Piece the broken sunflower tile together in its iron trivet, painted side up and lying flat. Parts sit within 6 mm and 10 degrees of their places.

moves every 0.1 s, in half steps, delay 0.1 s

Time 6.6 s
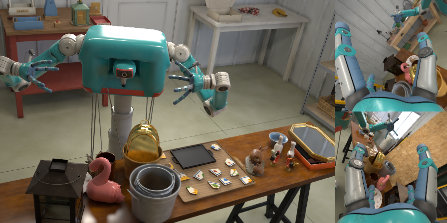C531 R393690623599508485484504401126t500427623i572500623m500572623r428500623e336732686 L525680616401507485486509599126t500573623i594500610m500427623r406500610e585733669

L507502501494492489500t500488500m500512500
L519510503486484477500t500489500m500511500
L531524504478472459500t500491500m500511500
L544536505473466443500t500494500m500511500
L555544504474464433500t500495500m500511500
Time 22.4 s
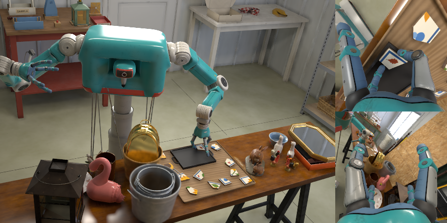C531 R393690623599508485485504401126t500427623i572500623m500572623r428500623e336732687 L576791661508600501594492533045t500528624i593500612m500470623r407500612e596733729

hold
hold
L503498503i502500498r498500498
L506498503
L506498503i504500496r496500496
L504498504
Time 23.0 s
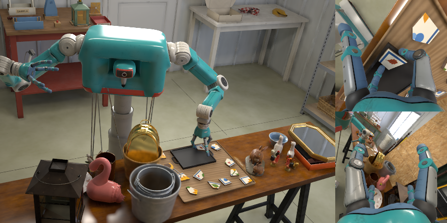C531 R393690623599508485485504401126t500427623i572500623m500572623r428500623e336732687 L577791661508600501594492533048t500531624i591500613m500470623r409500613e596733730

L501494501
L500490500
L500482500
L499478501
hold
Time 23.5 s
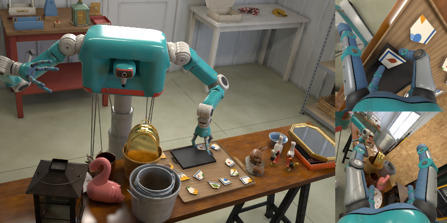C531 R393690623599508485485504401126t500427623i572500623m500572623r428500623e336732687 L577790661508600501594492533048t500531624i592500612m500470623r408500612e596732730

L500494500
hold
hold
L509482490t500503500m500497500
L523468475t500505500m500495500
L544464451500500503500
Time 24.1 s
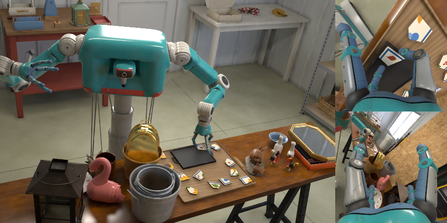C531 R393690623599508485485504401126t500427623i572500623m500572623r428500623e336732687 L578787660508600501594492533049t500531624i592500612m500469623r408500612e597731729

L563468430
L573480418499500504500
L575494417
L575500417497500503500
L575500417
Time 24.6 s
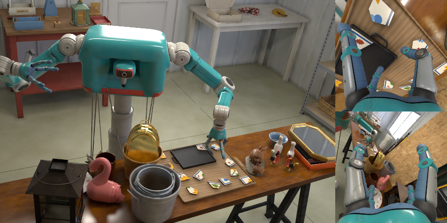C531 R393690623599508485484504401126t500427623i572500623m500572623r428500623e336732687 L594781642505600501594495533058t500536624i592500612m500465624r408500612e602728714

L576504415499500501500
L578512416499498501500
L576518418497498503500
L575522419
L565524427499500501500
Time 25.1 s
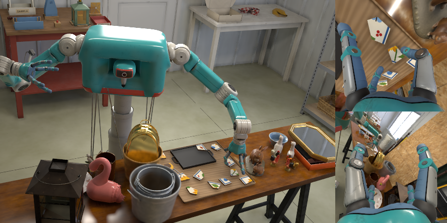C531 R393690623599508485484504401126t500427623i572500623m500572623r428500623e336732687 L615783619502600499594498534058t500536624i592500612m500465624r408500612e601726691

L553524440
L538526461
L522528479
L510518492
hold
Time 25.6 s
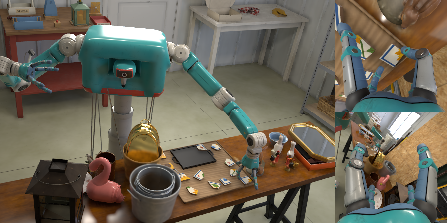C531 R393690623599508485484505401126t500427623i572500623m500572623r428500623e336732687 L628790605501600499594500534058t500536624i592500612m500465624r408500612e593721667

L501498501
hold
hold
L500500503
L499502504
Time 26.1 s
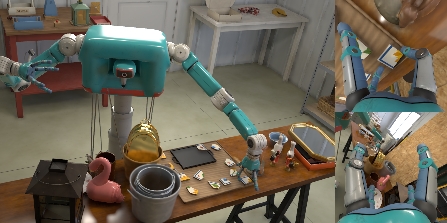C531 R393690623599508485485505401126t500427623i572500623m500572623r428500623e336732687 L628791604501600499594499534058t500536624i592500612m500465624r408500612e592721666

L499504504500498503500
hold
L500500500500500500500
hold
L497498500
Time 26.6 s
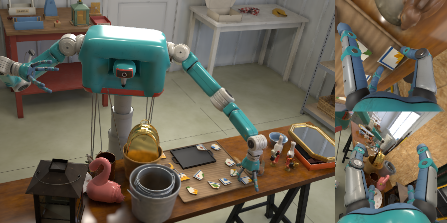C531 R393690623599508485485504401126t500427623i572500623m500572623r428500623e336732687 L628792605500600499594500534058t500536624i592500612m500465624r408500612e592721666

L494498500
L493498499
L493500499
L493500499t500499500
L493502499
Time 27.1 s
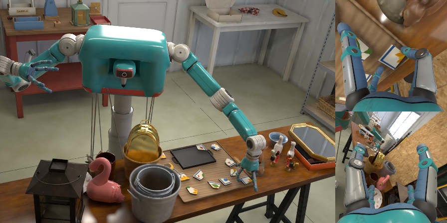C531 R393690623599508485485504401126t500427623i572500623m500572623r428500623e336732687 L627792604501600499594500534058t500536624i592500612m500465624r408500612e592721666

hold
Lt500499499
hold
hold
hold
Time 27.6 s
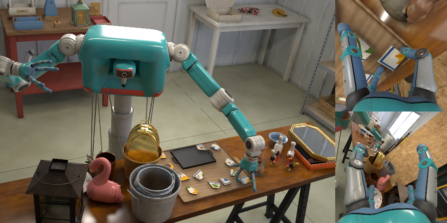C531 R393690623599508485485504401126t500427623i572500623m500572623r428500623e336732687 L626793604500600499594500534057t500535623i592500612m500465624r408500612e591722666

L499498501500502500500t500497501m500505500
L499500501t500496501m500506500
L500502500500502500500t500496500
L500500500t500494500m500506500
Lt500498499m500503499
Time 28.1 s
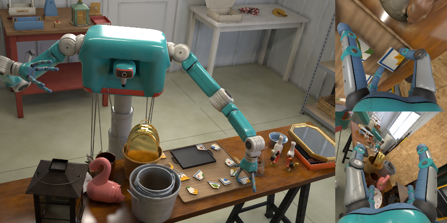C531 R393690623599508485485504401126t500427623i572500623m500572623r428500623e336732687 L626794604500600499594500533049t500532624i592500612m500469624r408500612e591722666

Lt500497499i503500498m500505498r497500498
Li502500498r498500498
Li501500499m500504499r499500499
L500490503
L500480503500502500500i497500502r503500502
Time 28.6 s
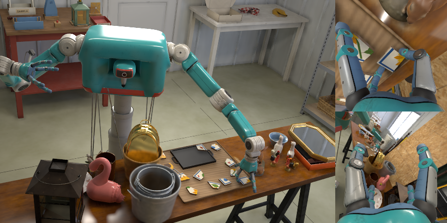C531 R393690623599508485485504401126t500427623i572500623m500572623r428500623e336732687 L626794604500600499594500533048t500531623i593500611m500470623r407500611e591722666

L495468506500512500500
L486462512500526500500
L477460522499552501500
L466462532500574503500e529506558
L459466536500586503500
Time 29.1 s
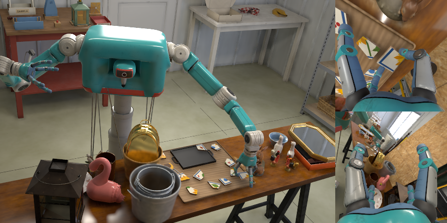C531 R393690623599508485485505401126t500427623i572500623m500572623r428500623e336732687 L623786606500600499599500512048t500531623i590500613m500470623r410500613e597722674

L457470536500588503500
L458482538502590504500
L458492538502590504500
L458496538502590504500
L458498538501590501500e513494533
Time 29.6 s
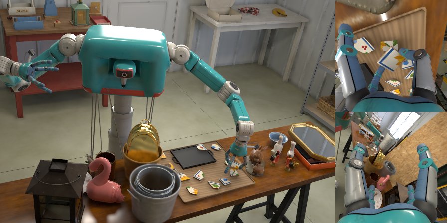C531 R393690623599508485485504401126t500427623i572500623m500572623r428500623e336732687 L612780616499600501575502434048t500531623i590500613m500470623r410500613e603720688

L458498538501590501500
L458496538503590503500
L458496535503590503500
L458498535501590501500
L458498538501590501500
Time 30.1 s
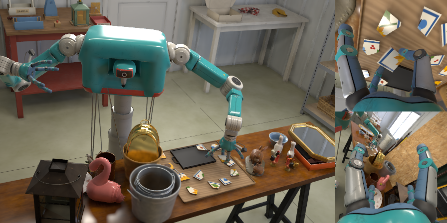C531 R393690623599508485485504401126t500427623i572500623m500572623r428500623e336732687 L600780626500600504499504400048t500531623i590500613m500470623r410500613e607717696

L458498538501588501500
L458502538503588500500e507488517
L459506536503588500500e505492515
L463514532501580501500
L469520529501566501500
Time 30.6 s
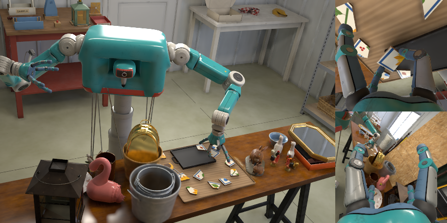C531 R393690623599508485485504401126t500427623i572500623m500572623r428500623e336732687 L589782636505600504425507435048t500531623i590500613m500470623r410500613e610712701

L480524520500544500500
L488526511500524500500
L495516503500510500500
hold
hold
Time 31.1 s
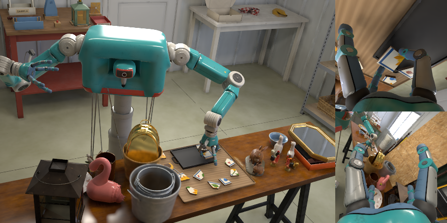C531 R393690623599508485485504401126t500427623i572500623m500572623r428500623e336732687 L584788640507600503406508467048t500531623i590500613m500470623r410500613e610713702

hold
hold
L503498497497498500500
L505500494496496499500
L505504497
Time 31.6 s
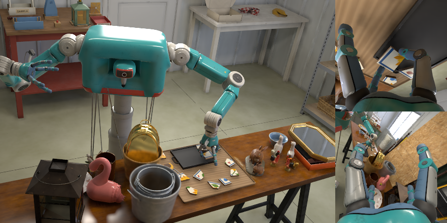C531 R393690623599508485485504401126t500427623i572500623m500572623r428500623e336732687 L584788640507600502406507466048t500531623i590500613m500470623r410500613e610713702

L503508500
L499510501
L499510501
L501506499
L503502497
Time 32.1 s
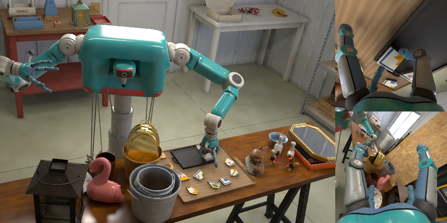C531 R393690623599508485485504401126t500427623i572500623m500572623r428500623e336732687 L585791639507600501407507465048t500531623i590500613m500470623r410500613e609715702

hold
hold
hold
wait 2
Lt500499500m500502500
Lt500501500m500501500
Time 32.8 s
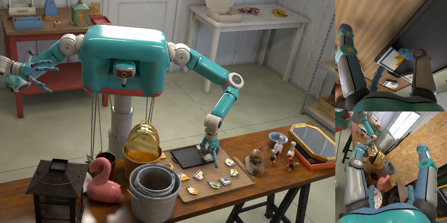C531 R393690623599508485485504401126t500427623i572500623m500572623r428500623e336732687 L585791639508600501407508465048t500531623i590500613m500470623r410500613e609715702

Lt500502500m500499500
Lt500503500m500497500
Lt500503500m500496500
Li503500498r497500498
Li504500497r496500497
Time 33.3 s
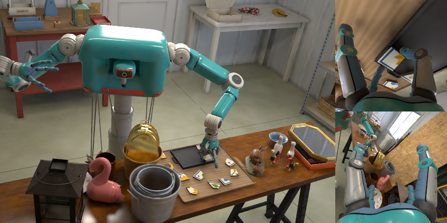C531 R393690623599508485485504401126t500427623i572500623m500572623r428500623e336732687 L585791639508600501407508465054t500534623i590500613m500467624r410500613e609715702

Li504500497r496500497
Li503500497r497500497
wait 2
L503498503
L506496503
L507496504
